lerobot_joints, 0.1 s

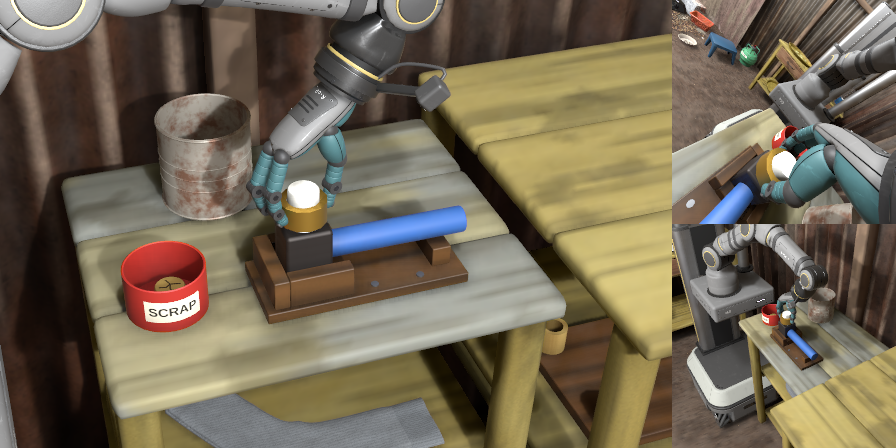R joints -23 49 -25 60 15 111 173, 470 59 99, 1 -1 -100, -99 -13 -1, 37, tips 13 15 104, 20 65 105, 4 64 105. Torso joints 340. Base. Camera 214 -709 666, 29 76 -59, 94 -35 1
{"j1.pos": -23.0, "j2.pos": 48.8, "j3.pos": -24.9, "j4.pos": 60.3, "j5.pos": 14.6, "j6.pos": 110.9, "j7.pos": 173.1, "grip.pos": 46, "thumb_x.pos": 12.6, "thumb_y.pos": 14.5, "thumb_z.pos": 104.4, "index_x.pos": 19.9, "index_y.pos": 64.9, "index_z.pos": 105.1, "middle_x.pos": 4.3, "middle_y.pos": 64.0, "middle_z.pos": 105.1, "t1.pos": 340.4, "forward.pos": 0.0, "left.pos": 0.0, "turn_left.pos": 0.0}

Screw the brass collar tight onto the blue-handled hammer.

{"j1.pos": -22.9, "j2.pos": 49.1, "j3.pos": -24.8, "j4.pos": 59.8, "j5.pos": 14.6, "j6.pos": 111.3, "j7.pos": 172.8, "grip.pos": 45, "thumb_x.pos": 12.6, "thumb_y.pos": 13.5, "thumb_z.pos": 104.5, "index_x.pos": 19.9, "index_y.pos": 65.9, "index_z.pos": 105.1, "middle_x.pos": 4.3, "middle_y.pos": 65.0, "middle_z.pos": 105.1, "t1.pos": 340.4, "forward.pos": -0.1, "left.pos": 0.1, "turn_left.pos": 0.0}
